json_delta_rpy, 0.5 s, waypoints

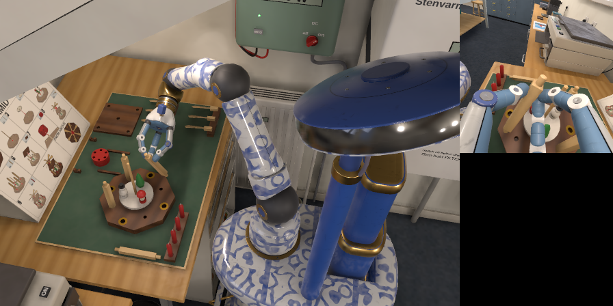R 438 -91 1005, 8 94 -34, 95 -17 -26, 10, tips 0 -20 147, 6 7 144, -7 7 144. Base. Camera 52 721 2062, 12 -63 -77, -98 -19 0

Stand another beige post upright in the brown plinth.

{"arm": {"position": {"x": -6.5, "y": -18.2, "z": -47.6}, "rotation": {"roll": 12.8, "pitch": -15.8, "yaw": 0.8}, "grip": 0.00, "thumb": {"thumb_x": 0.0, "thumb_y": 14.0, "thumb_z": -6.1}, "index": {"index_x": -7.9, "index_y": -8.3, "index_z": -5.8}, "middle": {"middle_x": 8.1, "middle_y": -8.2, "middle_z": -5.9}}, "base": {"forward": 0.2, "left": -0.2, "turn_left": 0.0}}
